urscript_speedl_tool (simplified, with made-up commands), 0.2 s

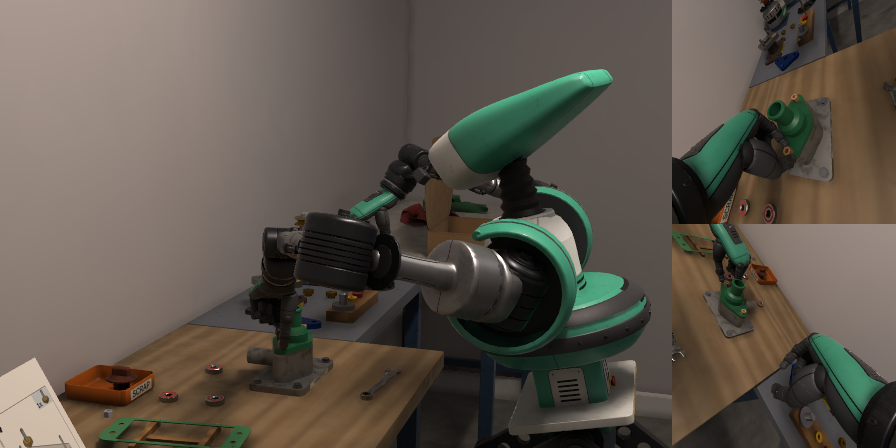R 66 390 1873, 0 100 -2, -98 0 -21, 14, tips 15 26 124, 16 67 125, 7 43 74, -10 40 66, -21 39 60. L -91 487 1605, -1 100 0, 23 1 -97, 4, tips 17 -34 124, 16 -61 125, 7 -45 63, -10 -42 56, -22 -42 51. Base. Camera 575, 0 17 99, 100 -1 0

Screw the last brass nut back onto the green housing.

right: speedl(in_tool([0.000, 0.000, 0.000, 0.00, 0.00, 0.00]), a=5)
right: rq_move(218)
right: set_thumb([0.000, 0.000, 0.000])
right: set_index([0.000, 0.000, 0.000])
right: set_middle([0.000, 0.000, 0.000])
right: set_ring([0.000, 0.000, 0.000])
right: set_little([0.000, 0.000, 0.000])
left: speedl(in_tool([0.000, 0.000, 0.000, 0.00, -0.01, -0.17]), a=5)
left: rq_move(249)
left: set_thumb([0.000, 0.000, 0.000])
left: set_index([0.000, 0.000, 0.000])
left: set_middle([0.000, 0.000, 0.000])
left: set_ring([0.000, 0.000, 0.000])
left: set_little([0.000, 0.000, 0.000])
set_base([0.000, 0.000, 0.00])
